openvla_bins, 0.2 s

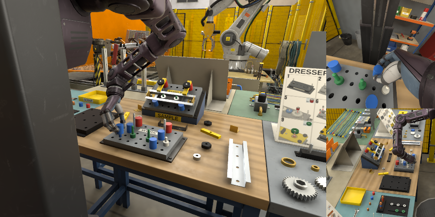R -152 65 679, 38 92 4, -58 27 -77, 18, tips 13 22 104, 21 53 105, 5 53 105, -8 36 47, -18 35 43. Base. Camera 366, 2 -94 -34

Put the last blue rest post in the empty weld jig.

127 130 129 128 128 128 11 128 128 128 128 128 128 128 128 128 128 128 128 128 128 128 128 128 128
